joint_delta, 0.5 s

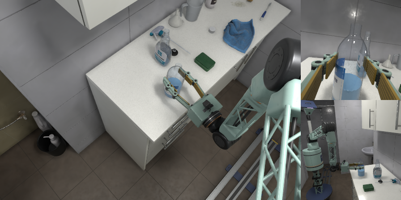R joints 59 71 114 -50 -93 -4, 694 -594 127, 99 -16 0, -16 -99 0, 78. Torso joints 275. Camera 399 -82 1001, 30 -35 -89, -71 -71 5

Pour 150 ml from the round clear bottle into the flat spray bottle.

R495489503505505513496
